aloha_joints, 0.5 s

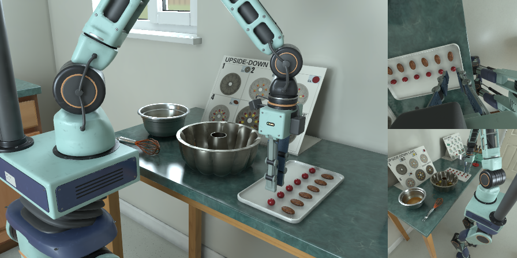R joints 35 28 -19 114 14 41 26, 313 -341 74, 0 0 -100, -100 -4 0, 25. Torso joints 380. Base. Camera -386 -697 473, 71 62 -34, 66 -75 0
[0.606, 0.488, -0.332, 1.982, 0.243, 0.709, 0.447, 0.18, 0.380, 0.000, 0.000, 0.000]

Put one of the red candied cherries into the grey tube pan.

[0.610, 0.522, -0.327, 1.986, 0.251, 0.673, 0.449, 0.18, 0.380, 0.000, 0.000, 0.000]
